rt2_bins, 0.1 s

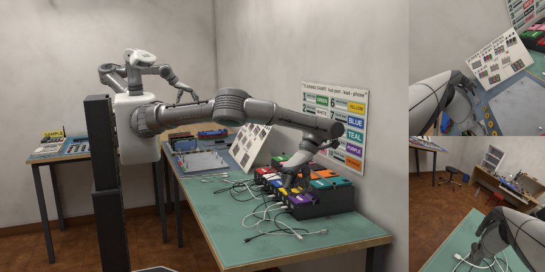R 522 -571 159, 4 -13 -99, -99 -10 -2, 7, tips 17 34 123, 18 67 124, 7 47 80, -11 44 71. L 356 448 333, 0 0 -100, -100 0 0, 104, tips 9 10 133, 25 -112 135, 6 -113 135, -11 -113 131. Base. Camera -4 -1508 633, 22 95 -24, 97 -24 -5

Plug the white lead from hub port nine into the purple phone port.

0 128 128 122 128 128 128 238 128 128 128 128 128 128 128 128 128 128 128 128 128 128 128 128 128 128 0 128 128 128 128 128 128 128 128 128 128 128 128 128 128 128
